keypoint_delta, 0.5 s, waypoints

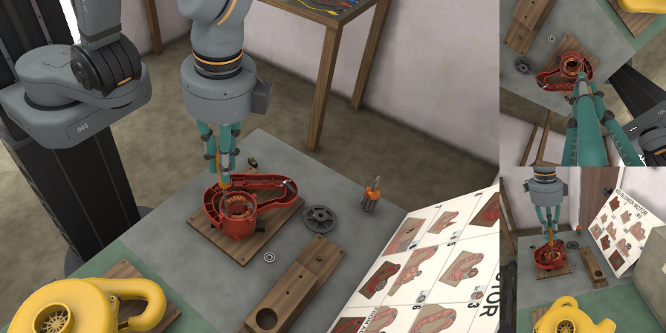R -38 466 430, -1 100 1, -73 0 -69, 18. Camera 670, 1 73 68, 100 -2 0

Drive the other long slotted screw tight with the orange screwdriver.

R501501500495500492502500508
